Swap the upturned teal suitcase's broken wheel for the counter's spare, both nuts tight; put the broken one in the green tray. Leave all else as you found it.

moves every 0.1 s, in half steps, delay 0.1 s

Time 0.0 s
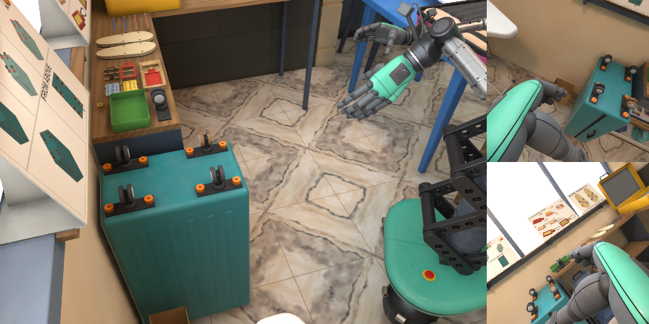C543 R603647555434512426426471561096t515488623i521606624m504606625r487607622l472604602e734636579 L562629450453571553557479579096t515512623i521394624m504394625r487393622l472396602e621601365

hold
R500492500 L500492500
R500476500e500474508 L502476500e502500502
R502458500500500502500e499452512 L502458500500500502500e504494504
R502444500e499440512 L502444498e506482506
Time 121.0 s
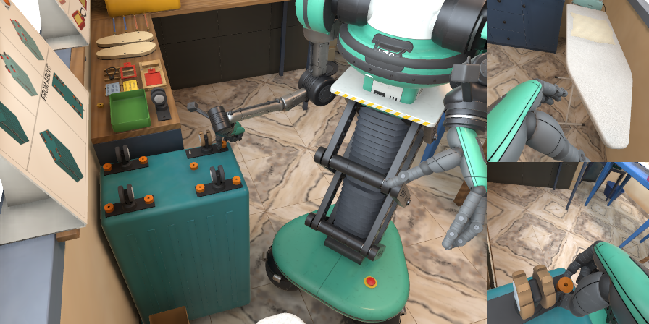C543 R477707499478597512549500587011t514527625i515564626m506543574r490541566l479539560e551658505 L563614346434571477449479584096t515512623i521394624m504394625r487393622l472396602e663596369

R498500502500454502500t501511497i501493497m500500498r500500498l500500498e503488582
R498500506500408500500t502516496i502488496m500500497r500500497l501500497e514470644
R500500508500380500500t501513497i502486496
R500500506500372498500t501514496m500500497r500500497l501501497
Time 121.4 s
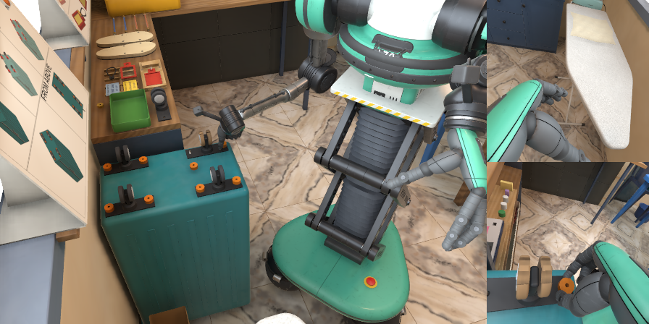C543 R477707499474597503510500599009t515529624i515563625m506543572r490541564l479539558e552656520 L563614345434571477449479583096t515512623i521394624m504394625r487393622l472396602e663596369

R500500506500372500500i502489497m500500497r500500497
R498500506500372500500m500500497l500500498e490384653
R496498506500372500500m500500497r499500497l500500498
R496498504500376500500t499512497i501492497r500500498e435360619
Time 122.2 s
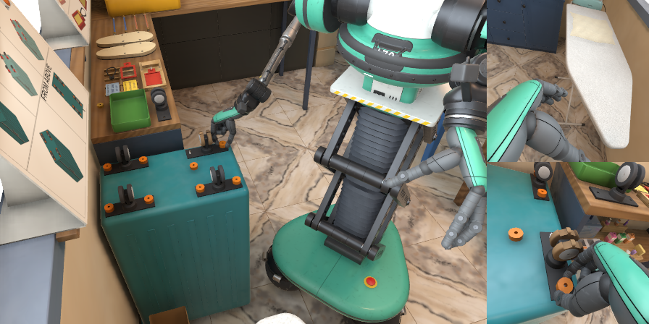C543 R477707499491597476406500533011t517527625i516563625m506543569r490541561l479540555e546620565 L563614346434571477449479583096t515512623i521394624m504394625r487393622l472396602e663596369

R504498496500620500500t499498500i500502500e555630384
R504500494500628500500t501497499i500504500e511620375
R502500492500630500500i500503500e469600379
R498500494502628500500t500499500i500503500m500500501r500500501l501500501e457586372
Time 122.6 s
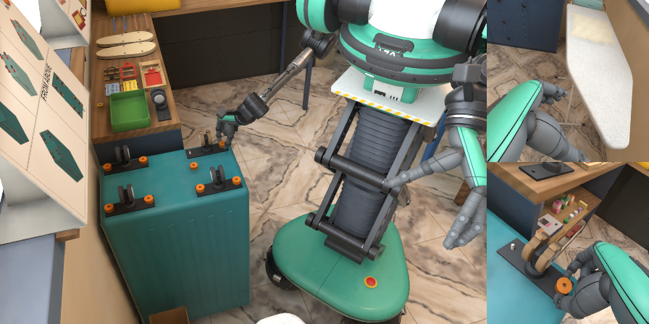C543 R477707499476597489459501591016t517523624i516566625m506543569r490540561l479540555e555641547 L563614346433571477449479583096t515512623i521394624m504394625r487393622l472396602e663596369

R498498494502618500500t499501500i500502500m500500502r500500502l501499502
R498498494500608500500i499502500m500499503l501499503e491558340
R500498494500586500500t498504500i499497500m500500504r500500504l500499504e509538333
R506500494500550498500t499505500i499497500l500500503
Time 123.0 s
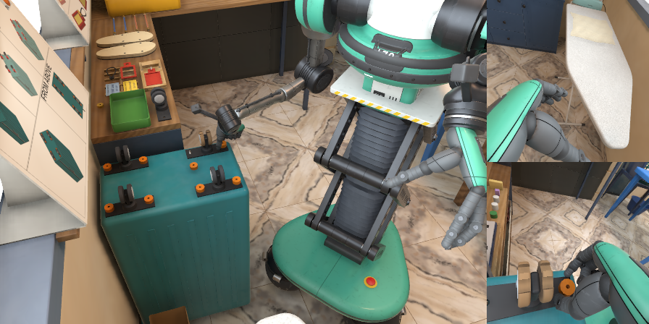C543 R476707499475596509536501593017t516524624i515569625m506543572r490540563l479539557e550656520 L563614346434571477449479583096t515512623i521394624m504394625r487393622l472396602e663596369

hold
Rt500504500i500496500
Rt500504500
Rt500499500i500496500
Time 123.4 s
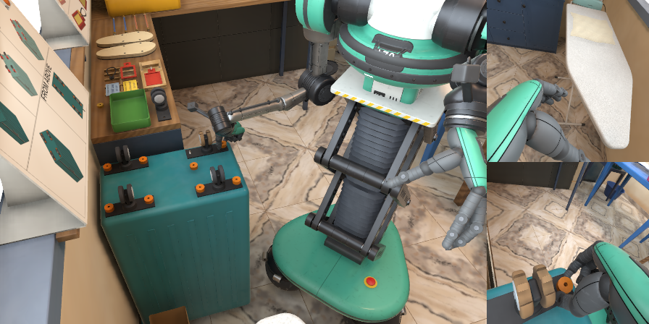C543 R477707499477597512549500587011t515528624i515565625m506543574r490540566l479539560e551658506 L563614346433571477449479584096t515512623i521394624m504394625r487393622l472396602e663596369

Rt500502500i500499500
R498500502500496500500t501508498i501494498m500500499r500500499l500500499
R498500504500460500500t502514496i502489496m500500497r500500497l500500497e508492560
R498500506500414500500t502515496i502487496l501500497e525474619
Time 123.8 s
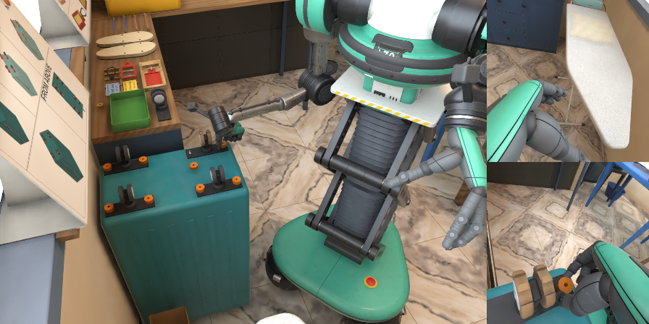C543 R477707499477597512546500589010t515529624i515564625m506543573r490540565l479539559e551658506 L563614345434571477449479583096t515512623i521394624m504394625r487393622l472396602e663596369

R500500506500382500500i502486496m500500497r500500497
R500500508500372500500i502487496m500500497r500500497l501501497
R498500506500370500500m500500497
R498500506500370500500i502489497m500500497r500500497
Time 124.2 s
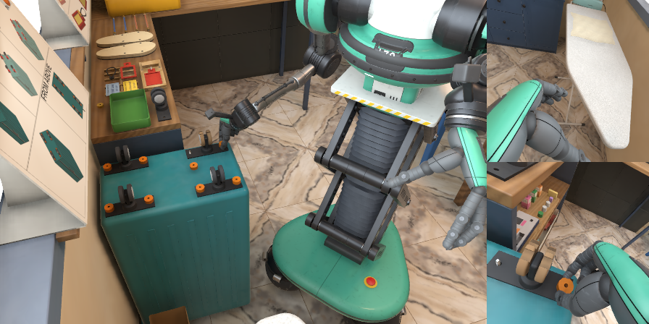C543 R477707499476597492469500595009t516528624i515562625m507544569r490540561l479539555e557650532 L563614346433571477449479584096t515512623i521394624m504394625r487393622l472396602e663596369

R496500504500372500500t500515496m500500497r500500497l500500498e466372648
R496500504500374500500t499513497i501491498
R498498502498412500500t499505499i500496499m499500500r499500500l500500499
R500500502498462500500t499500500i500500499m500500502r500500502l500500501
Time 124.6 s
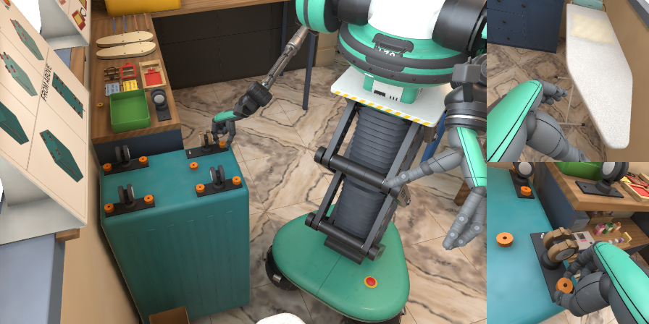C543 R477707499490597477407500538010t517528625i515562625m507544566r491540559l479540553e552627561 L563614346433571477449479584096t515512623i521394624m504394625r487393622l472396602e663596369

R500500502500530500500t499498500i500501500e521532477
R502500500500586500500t499498500i500502500e553596426
R504500496500620502500t499499499i500503500e553626386
R506500494500628500500t501498500i500503500e505618380
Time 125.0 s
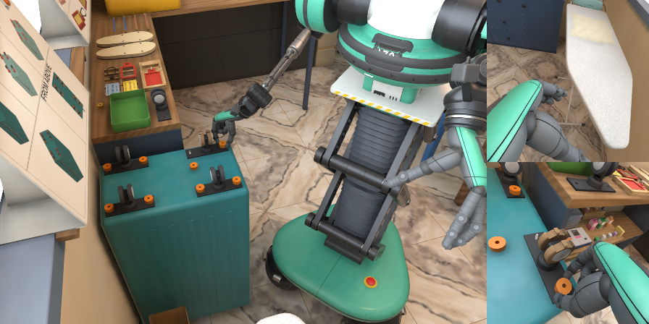C543 R477707500484597480423500563014t516524625i515564625m507544568r491540560l479540554e554629559 L563614346434571477449479583096t515512623i521394624m504394625r487393622l472396602e663596369

R502500492500630500500e455594390
R498500494500628500500t500499500i500502500m500500502r500500502l500500502e441580386
R498498494502618500500t499500500i500503501m500499503l501499502
R500498494500604500500m500499503l501499503e490558352
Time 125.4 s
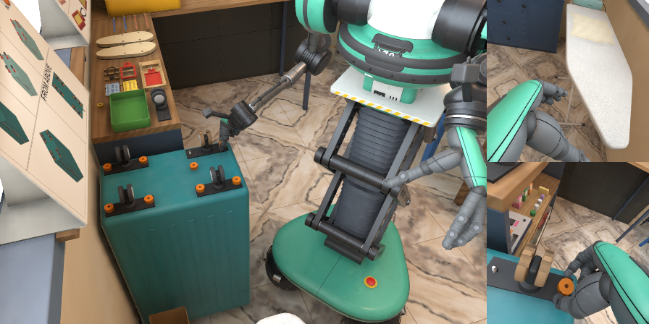C543 R476707499473596499499501600017t517523625i516567625m507544569r491540562l479540555e550649536 L563614346434571477449480584096t515512623i521394624m504394625r487393622l472396602e663596369

R500498496500590500500t499504500i500499501m499500504r499500504l500500504e515544325
R504500496500556498500t499507500i500494500e518522367
hold
R502500502t500506500i500493500r500500501
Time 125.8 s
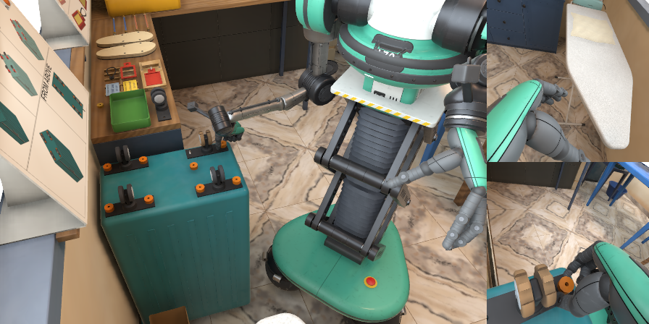C543 R477707499477597511547501588013t516526625i516567626m506543573r490540565l479539559e551658507 L563614345434571477449479583096t515512623i521394624m504394625r487393622l472396602e663596369

Rt500501499i500497499
Rt501507498i501492498r500500499l500500499
R500500500502492500500t501513496i501488496m501500497r500500497l500500497e499500518
R498498502502450500500t502517495i502486495l501500497e502488588
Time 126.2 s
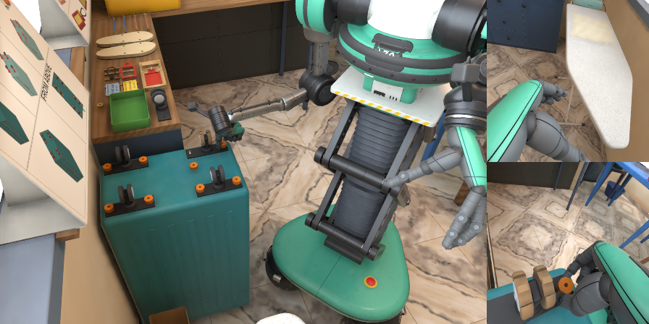C543 R477707499477597512548500588010t515528625i516563626m506543574r490540565l478539559e552658506 L563614346434571477449479583096t515512623i521394624m504394625r487393622l472396602e663596369

R498498506500406500500m500500497r500500497e516468643
R500500508500378500500t501515496i502485495m500500497r500500497l501501498
R500500508500372500500m500500497l501500498
R498498506500372498500i502487496m500500497r500500497l500500498
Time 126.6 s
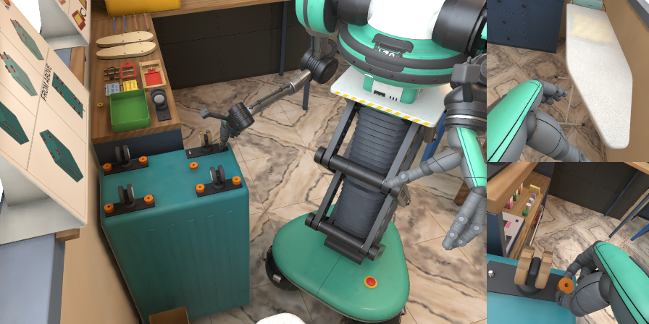C543 R477707499474597497486499599009t516528624i515562625m506544570r490540562l479540556e554652528 L563614346433571477449479584096t515512623i521394624m504394625r487393622l472396602e663596369

R496498504500372498500m500500497r500501497l500500498e488384651
R496498504500370500500
R496498504498378500500t499512497i501490497m500500498r500500498l500500499e437362615
R498498502498422500500t499504499i500497499m500500501r500499501
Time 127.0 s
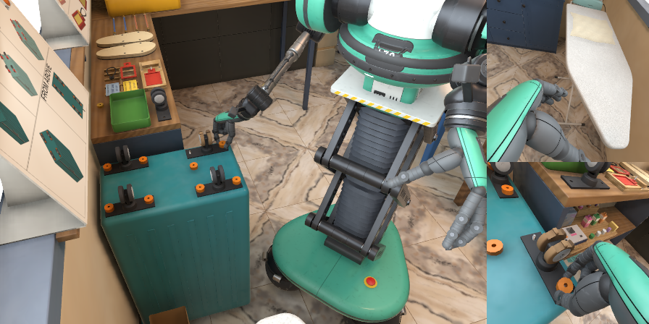C543 R477707499487597479414499552009t517528625i515562625m507544566r490541559l479540554e553631557 L563614346433571477449479584096t515512623i521394624m504394625r487393622l472396602e663596369

R500498502498476500500t499499500i500501500l500500501
R500498502500544502500t499498500i500501500e533548469
R502500500500594502500t499498500i500501500
R504500496500622500500t500498500i500502500e553632382
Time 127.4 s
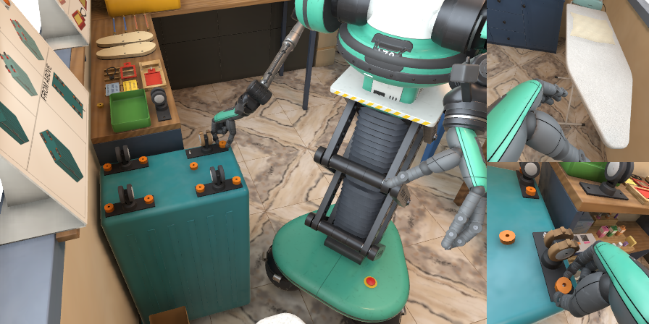C543 R477707500487597478413500550013t516525625i515563625m507544568r490540560l478540554e549623563 L563614346434571477449479583096t515512623i521394624m504394625r487393622l472396602e663596369

R504500494500628500500t501497500i500505500m500500501r500500501l501500501e509620374
R500500492500628500500t500498499i500505500m500499503r500500502l501499502e465598379
R498500494500628500500t499500499m500499504l501499503e457584372
R498498494500618500500r500500502
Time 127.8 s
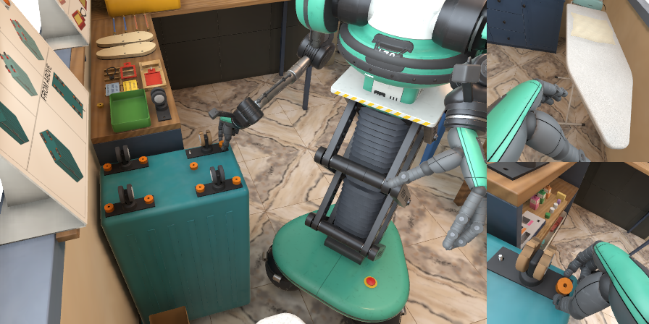C543 R477707499474596495482501598018t516522624i515568625m507543569r490540561l479539556e553646540 L563614346434571477449479583096t515512623i521394624m504394625r487393622l472396602e663596369

R498496494500608500500t499501500m500500502r500500502l500500502e493556336
R500498494502584500500t499504500i500495500m499501503r500501504l500500503e511536335
R506502494502546498500i500495500
R504502498502514498500t500504500i500495500
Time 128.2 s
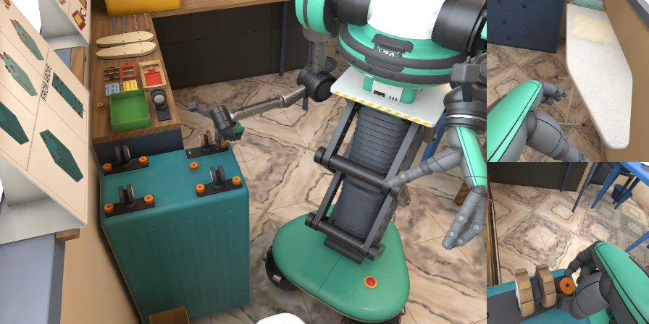C543 R477707499477597512547501588015t515525624i515567625m506543573r490540565l479539559e551658510 L563614346434571477449479583096t515512623i521394624m504394625r487393622l472396602e663596369

Rt500503500i500495500r500500501
Rt500503500i500495500
Rt500502500i500497499
Rt501507498i501493497m500500498r500500498l500500498
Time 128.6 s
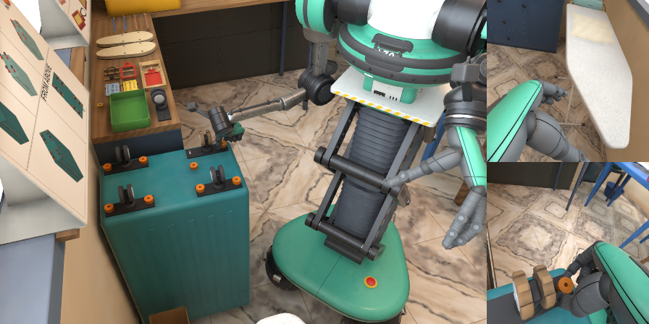C543 R477707499478597513549500587011t515527624i515563626m506543574r490540566l479539560e551658506 L563614346433571477449479584096t515512623i521394624m504394625r487393622l472396602e663596369

R498498500500494500500t502513497i502488496m500500497r500500497l501500497
R498498504500456500500t502514496i502487496e513490566
R498498506500410500500i502486496m500500497r500500497l501501497e529472625
R500500506500380500500m500500497r500500497
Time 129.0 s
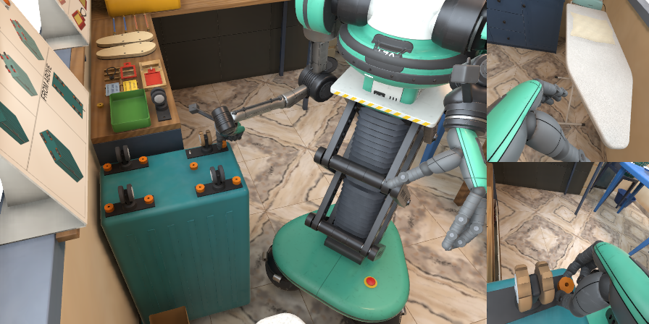C543 R477707499476597508531500595009t515529624i515563625m506544571r490540563l479539557e552657510 L563614345434571477449479583096t515512623i521394624m504394625r487393622l472396602e663596369

R500500506500372500500t502514496m500500497l500500498
R498498506500370500500m500500497r500500497l500500498
R496498504500370500500
R496498504500370500500t500515496i502489496m500500497r500500497l500501498e462370648
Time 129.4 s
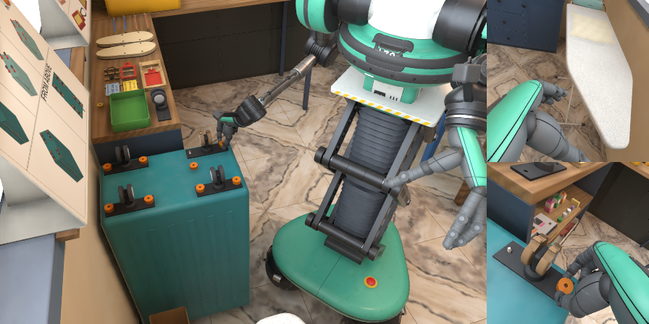C543 R477707499478597487447499585010t517527624i516561625m506544568r491540560l479540554e558645541 L563614346433571477449479584096t515512623i521394624m504394625r487393622l472396602e663596369

R496498504498376500500t499512497i501491497
R500498502498416498500t499505499i500497499m500500499r499500500l501500500
R500498502498470500500t499500500i500501500m500500502r500500502l500499501
R502500502500538500500t499498500i500501500e527538473
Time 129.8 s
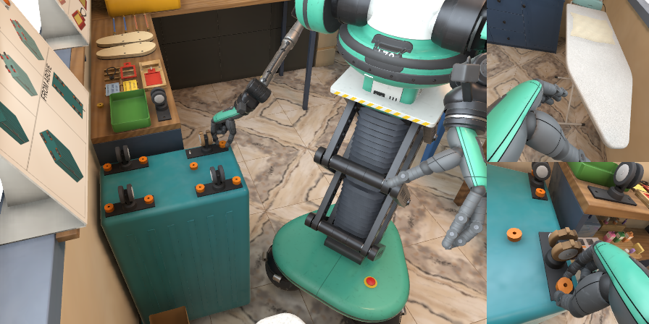C543 R477707499492597476405500531011t517527624i515562625m506544566r490540558l479540553e549622564 L563614346434571477449479584096t515512623i521394624m504394625r487393622l472396602e663596369

R504500500500592502500t499498500i500501500
R506498496500620500500t500498500i500502500e547626384
R506500492500628500500t501498500i500503500e497614382
R502500492500628500500i500503500e447592392
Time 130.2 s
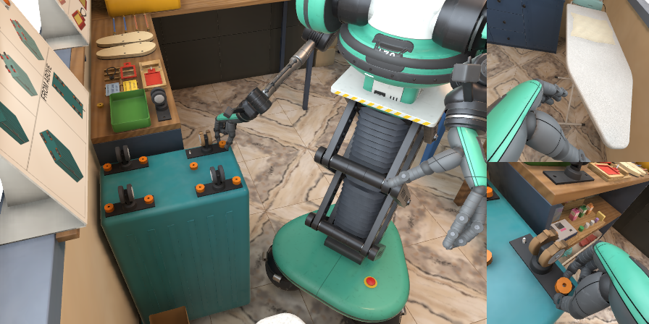C543 R477707499479597484440500580015t516524624i516564625m506544568r491540560l479539554e557637551 L563614346433571477449479583096t515512623i521394624m504394625r487393622l472396602e663596369

R498500494500628500500t500499500i500503500m500500501l500500501e441578384
R498500496502616500500t499501500i499503500m500500502r500500502l500500503
R498496496500604500500i500503500m500500502l500500504e492556348
R500498496500588498500t499504500i500498500m500500506r499500506l501500505e517542325
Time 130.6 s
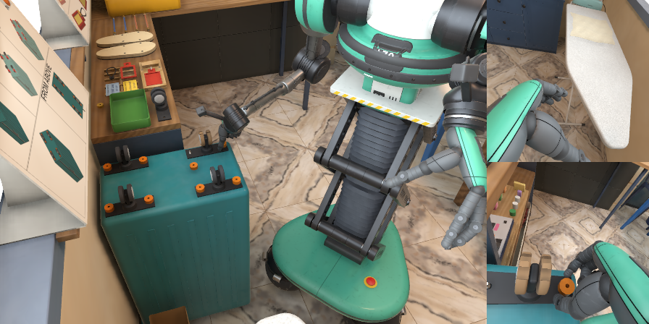C543 R476707499474596505519500598018t516523625i515568625m506544569r491540561l478539556e549653529 L563614346434571477449480583096t515512623i521394624m504394625r487393622l472396602e663596369

R506502496500554498500t499506500i500496500e519520371
R506502496502520498500
Rt500505500i500496500m500500501
R500500502t500501500i499500500
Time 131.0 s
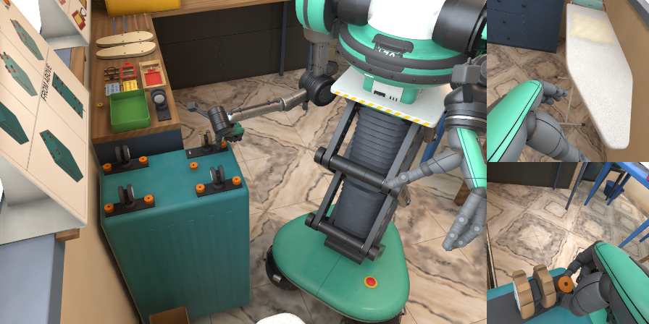C543 R477707499477597512549500587012t515528625i515566625m506544574r490540566l479539560e551658505 L563614345433571477449479583096t515512623i521394624m504394625r487393622l472396602e663596369

R500500502500498500500t500506499i500495499m500500499r500500499l500500499
R500500502500486500500t501511497i501490497m500500497r500500497l500500497e501498526
R498500504502444500500t501515495i502487496e504486598
R500500506502402500500m500500497r500500497
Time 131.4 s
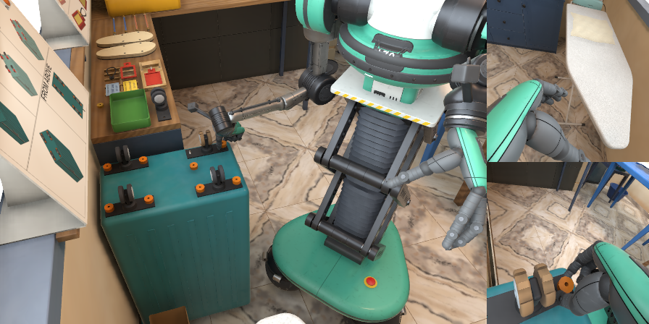C543 R477707499477597511543500590009t515529625i515564625m506544572r490540564l479539558e552658507 L563614345434571477449479583096t515512623i521394624m504394625r487393622l472396602e663596369

R502500508500378500500t501514496i502486496m500500497r500500497l501501497
R500498508498372498500t501515496m500500497
R498498506500370498500i502488497m500500497r500500497e507400662
R496498506500372500500i502490497m500500497r500501497l500500498
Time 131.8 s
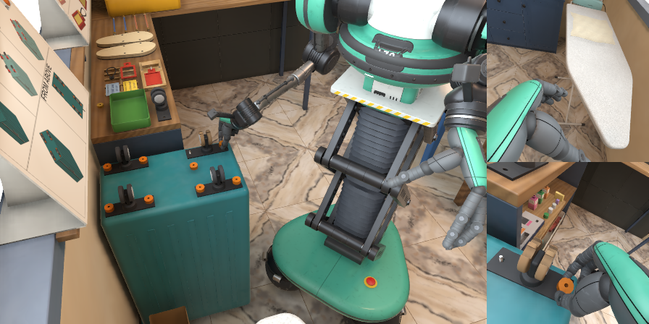C543 R477707499476597491462500593010t516528624i515561625m506544569r490540561l479540555e557648536 L563614346433571477449479584096t515512623i521394624m504394625r487393622l472396602e663596369

R496500504500372500500e452362642
R498498504498382500500t499512497i501493498r500500499l500500499
R500498502498424500500t499504499i500498499m500500501r500500501l500500501
R500500502498482500500t499499500i499500500r500499502
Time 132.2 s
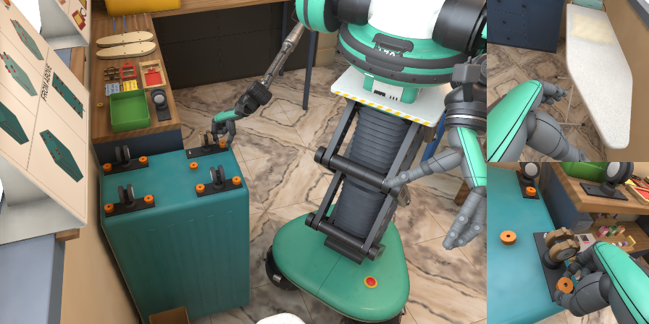C543 R477707499491597476406500535010t517528625i516562625m507544567r490540559l478540554e549624563 L563614346433571477449479584096t515512623i521394624m504394625r487393622l472396602e663596369

R500500502500550500500t499498500i500501500e535554465
R502498500500598500500t499498500i500502500
R504498496500622502500t499498500i500503500e547630382
R504500492500628500500t501498500i500504500e503618374
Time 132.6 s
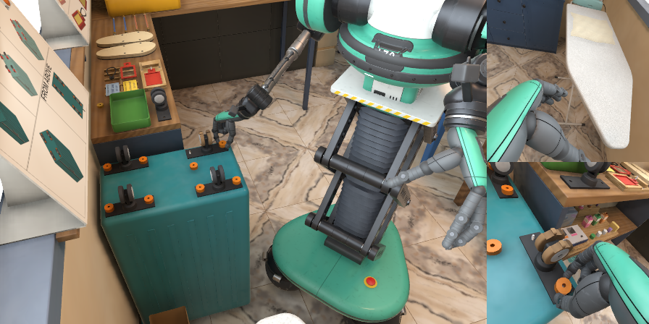C543 R477707500483597481427500568015t516524625i516564625m507544568r490540561l478540555e553630558 L563614346433571477449479583096t515512623i521394624m504394625r487393622l472396602e663596369

R502500492500630500500t501498499e463598377
R498498492500626500500t500499499i500503500m500500502r500500502l501500501e457582370
R498500494502616500500t499500500r500501503l500500502
R496498494500606500500t499501500m500500502r500501504l500500503e495554332
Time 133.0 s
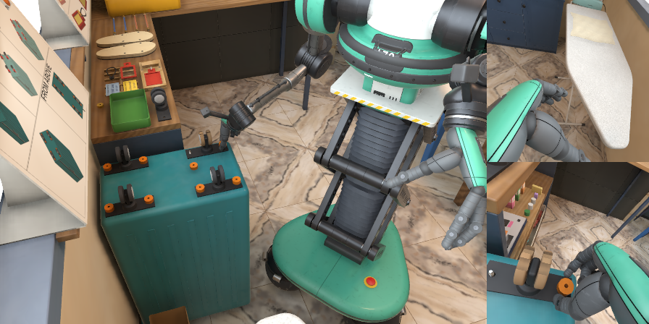C543 R477707499474596501505501600018t516523624i516568625m507544569r490540562l479540555e551651533 L563614346434571477449479583096t515512623i521394624m504394625r487393622l472396602e663596369

R500498496500580500500t499505500i500497500m500500505r500500504l500499504e511534339
R506502496500542498500t499505500r500500503
Rt499505500
R500500502t500504500i500496500
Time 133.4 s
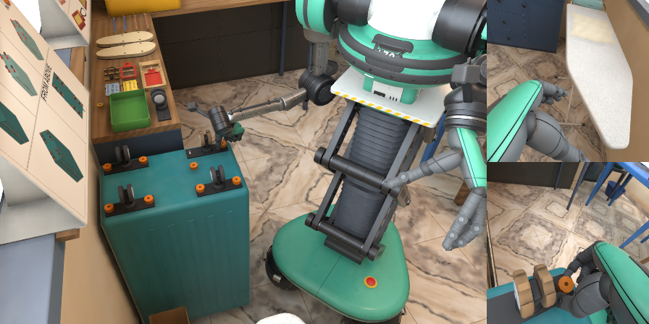C543 R477707499477597512549500587013t515527624i516566625m507544574r490540566l478539559e551658506 L563614345434571477449479583096t515512623i521394624m504394625r487393622l472396602e663596369

Rt500501500
Rt500499500i500496500
Rt501503499i500499499
R500498500500492500500t501509498i501494498m500500498r500500498l501500499
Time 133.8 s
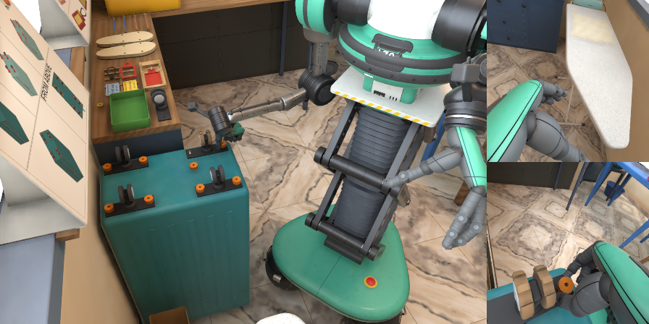C543 R477707499477597512549500587012t515527624i516564625m507544574r490540566l478539560e551658506 L563614346434571477449479583096t515512623i521394624m504394625r487393622l472396602e663596369

R498498504500450500500t501515496i501489496m500500497r500500497l501500497e511488574
R498500506502406500500t501515496i502487496
R502500508500378500500m500500497r500500497l501500497
R502500506500372500500m500500497r500500497l501500497
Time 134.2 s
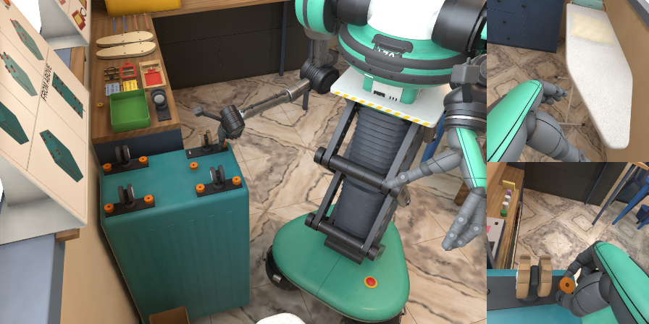C543 R476707499474597503508499600009t515529624i515563625m507544571r490540563l479539557e554656518 L563614345434571477449479583096t515512623i521394624m504394625r487393622l472396602e663596369

R498500506500370500500m500500497e515406662
R496500506500372500500i501490497m500500497r500500497l500500498
R496498506500372498500m500500497r500500497l500500498e456366648
R498498504500380498500t499511497i501493498r500500498
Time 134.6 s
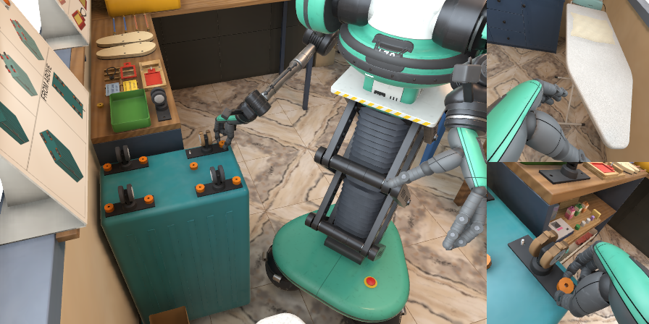C543 R477707499482597482428500570010t517528624i516562624m507544568r491540560l479539554e557639549 L563614345433571477449479584096t515512623i521394624m504394625r487393622l472396602e663596369

R500498502500420500500t499504499i501498499m500500501r500500501l501500500
R500500502498474500500t499499500i501500500m500500502l500500501e483468523
R500500504498544502500t499498500i500501500e531544469
R502498502498596502500t499498500i500501500l500500501
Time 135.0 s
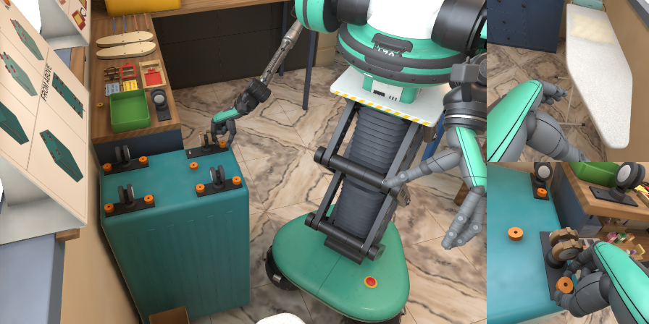C543 R477707499491597476406500534012t517527624i516563625m507544568r491540560l479539554e549621564 L563614346434571477449479583096t515512623i521394624m504394625r487393622l472396602e663596369

R504498496500622500500t499499500i500503500e547628380
R504500492500628498500t501500500i500502500e491614380
R502500492500630500500e445592392
R500500494502628500500t500499500i500502501m500500502r500500502l500500502e443578384
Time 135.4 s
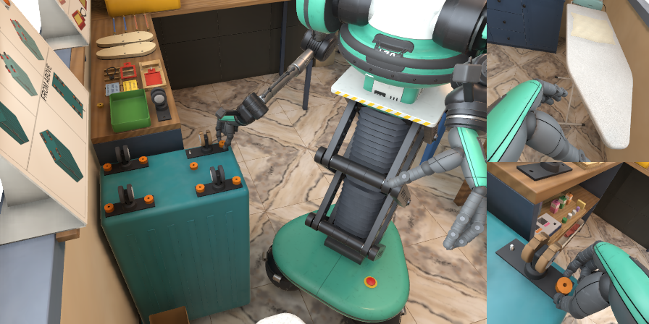C543 R477707499476597489461501592015t516524625i516566625m507544568r491540560l479539555e556642545 L563614346433571477449479583096t515512623i521394624m504394625r487393622l472396602e663596369

R498500494502616500500i499503501m500499504r500501503
R496496494500602500500t499500500m499499505r499501503l500499502e495554344
R500498496500584500500t499505500i499497500m499500504r499500504l500500504e519538329
R506502496500550498500t499506500i500495500
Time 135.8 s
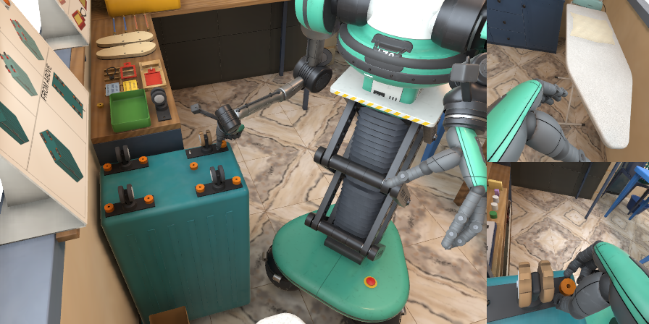C543 R476707499475596509536501593017t516524625i515568626m506543573r490540563l479539557e549656520 L563614346434571477449480583096t515512623i521394624m504394625r487393622l472396602e663596369

Rt499506500i500494500r500500502e508506452
Rt499505500i500494500
R500500502502498500500t500504499i500496499
Rt501509497i501491497m500500498r500500498l501500498
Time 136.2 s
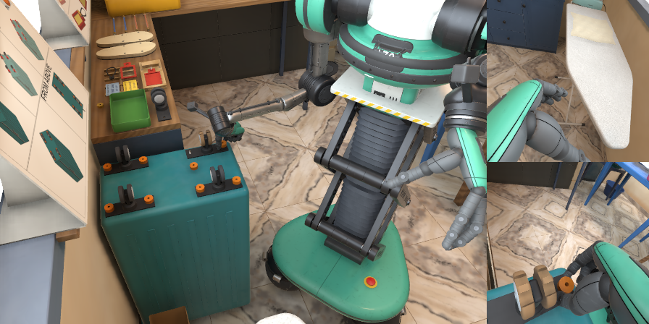C543 R477707499477597512549500587011t515528625i515564626m506544574r490540566l478539560e551658505 L563614346434571477449479583096t515512623i521394624m504394625r487393622l472396602e663596369

R500500502500484500500t502515495i502487495m500500497r500500497e499496532
R498498504500442500500t502516495i502487495l501500497e506482602
R500498506500398500500i502486496m500500497r500500497l501500497
R500500506500376500500m500500497r500500497
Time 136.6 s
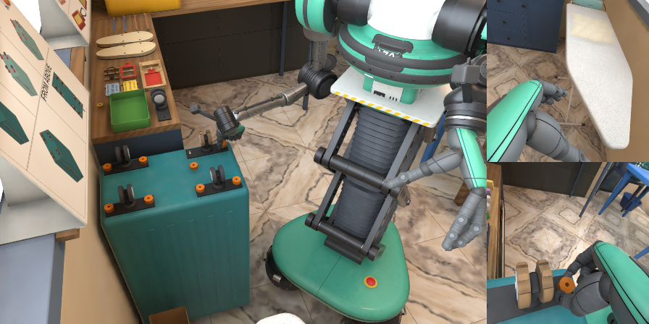C543 R477707499475597507525500597009t515529624i515563625m506544571r490540563l479539557e552657514 L563614345434571477449479583096t515512623i521394624m504394625r487393622l472396602e663596369

R500498506500372500500t501515496i502487496m500500497r500500497l500500498
R498498506500370500500m500500497r500500497l500500498e505400660
R496498506500370498500
R496498504500372498500m500500497r500501497l500501498e448362640
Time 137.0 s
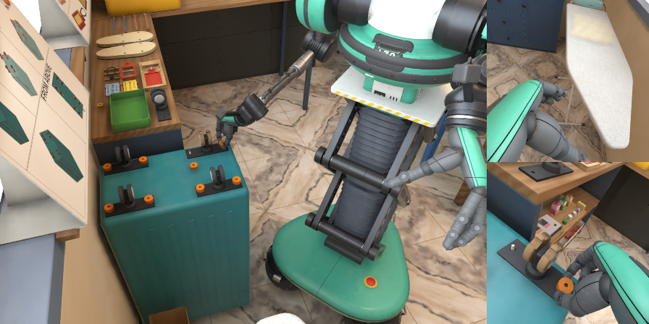C543 R477707499479597485441499581010t517528625i515561625m506544568r490540560l479539554e556643544 L563614345433571477449479583096t515512623i521394624m504394625r487393622l472396602e663596369

R498498502498386500500t499511497i501493498m500500499r500500499l500500499
R500498502498430500500t499503500i500498500m500500501r500500501l500500501
R500498502498488500500t499499500i500501500
R502498502500556502500t499498500i500501500e538560458
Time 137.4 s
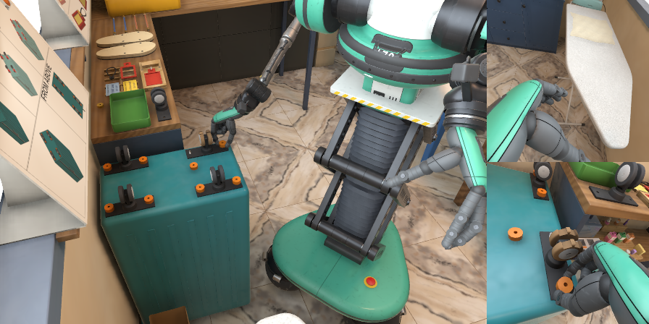C543 R477707499492597476405500531011t518527625i515563625m506544567r490540559l479540554e547620565 L563614346434571477449479584096t515512623i521394624m504394625r487393622l472396602e663596369

R504500500500602502500t499498500i500502500
R504500494500624500500t500498500i500502500e543630378
R502500492500628500500t501497500i500504500e499616374
R500500492500628500500e461594378
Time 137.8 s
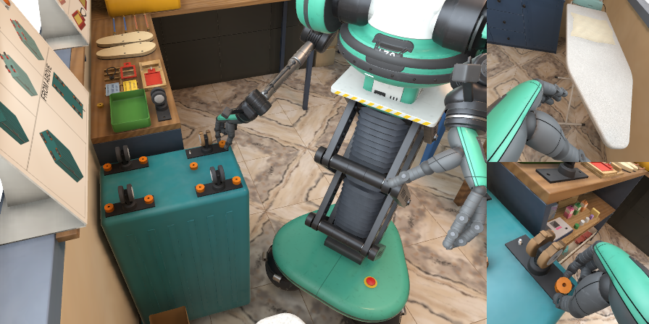C543 R477707499478597485446500584015t517524625i515565625m506544568r490540560l478540555e556637551 L563614346433571477449479583096t515512623i521394624m504394625r487393622l472396602e663596369

R498500494500626500500t499500499i500504500m500500502r500500502l500500502e459580372
R498498494500616500500m500499504r500501503l500500503
R498496494500606500500t498503500i499500500m500499505r500500504l501499504e499554328
R502498496502576498500t498505500i499496500m500500505r500500504l501500504e513532343
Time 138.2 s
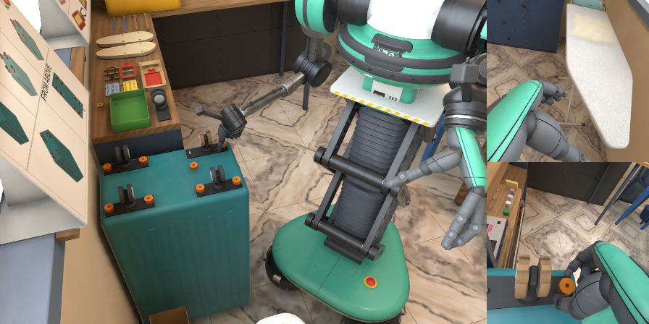C543 R476707499474596506525501597018t516523624i516569625m506544570r490540562l478540557e549654526 L563614346434571477449479583096t515512623i521394624m504394625r487393622l472396602e663596369

hold
Rt499505500i500495500l500500501
Rt500504500i501495500
Rt500499500i500495500
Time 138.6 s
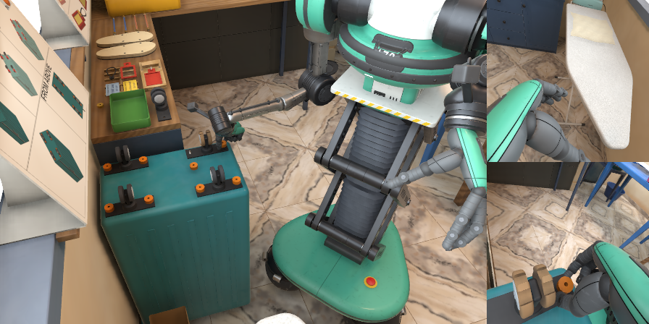C543 R477707499478597512548500588012t515527625i515565626m506544574r490540566l479539560e551658506 L563614345433571477449479583096t515512623i521394624m504394625r487393622l472396602e663596369

R500500500t501503499i501497499
Rt501510498i501493498m500500498r500500499l500500498
R498500500500490500500t502516496i502488496m500500497r500500497l501500497
R498500504500448500500t502516496i502487496e513488578
